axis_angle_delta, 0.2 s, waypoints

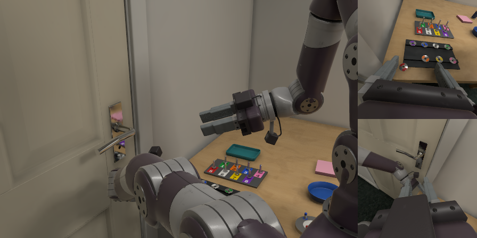R 403 -295 242, 88 36 -32, 46 -82 33, 34. L 490 -313 18, -16 -83 -53, -98 19 0, 94. Camera 91 386 560, 46 -81 -38, -87 -49 -2

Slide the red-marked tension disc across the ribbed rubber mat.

right position: 0.0 0.0 0.0
left position: -0.3 0.1 0.0
